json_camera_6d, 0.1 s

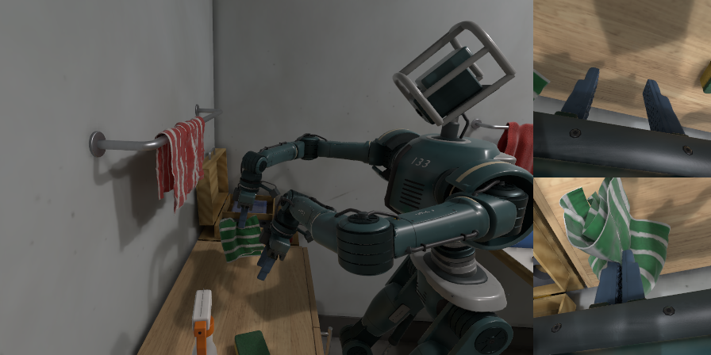R -80 149 1001, -21 93 29, -4 29 -96, 3. L -13 249 840, -42 87 26, 4 30 -95, 51. Base. Camera 585, 3 -95 -30
{"right": {"position": [-0.080, 0.149, 1.001], "rotation": [0.978, 0.208, 0.024, -0.038, 0.293, -0.955], "gripper": 0.003}, "left": {"position": [-0.013, 0.249, 0.840], "rotation": [0.908, 0.387, 0.159, 0.038, 0.301, -0.953], "gripper": 0.051}, "base": [0.000, 0.000, 0.000]}

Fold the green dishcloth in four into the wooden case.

{"right": {"position": [-0.081, 0.151, 1.014], "rotation": [0.978, 0.208, 0.021, -0.042, 0.294, -0.955], "gripper": 0.000}, "left": {"position": [-0.012, 0.250, 0.839], "rotation": [0.909, 0.386, 0.158, 0.038, 0.300, -0.953], "gripper": 0.051}, "base": [0.000, 0.000, 0.000]}
